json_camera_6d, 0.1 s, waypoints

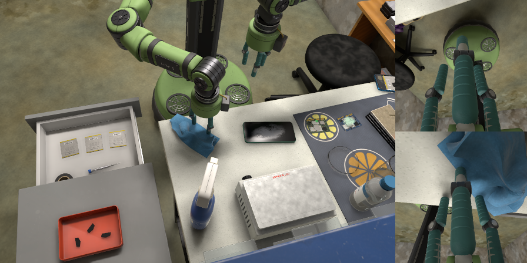R 21 -27 924, -2 48 88, -60 69 -39, 49. L 167 -197 912, -5 52 86, -89 36 -27, 47. Camera 1051, 5 -51 -86
{"right": {"position": [0.021, -0.027, 0.924], "rotation": [0.797, 0.539, -0.272, -0.604, 0.695, -0.391], "gripper": 0.049}, "left": {"position": [0.167, -0.197, 0.912], "rotation": [0.444, 0.779, -0.443, -0.895, 0.357, -0.269], "gripper": 0.047}}

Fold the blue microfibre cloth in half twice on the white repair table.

{"right": {"position": [0.020, -0.017, 0.922], "rotation": [0.719, 0.616, -0.322, -0.694, 0.626, -0.355], "gripper": 0.049}, "left": {"position": [0.167, -0.196, 0.911], "rotation": [0.436, 0.780, -0.448, -0.898, 0.348, -0.268], "gripper": 0.047}}
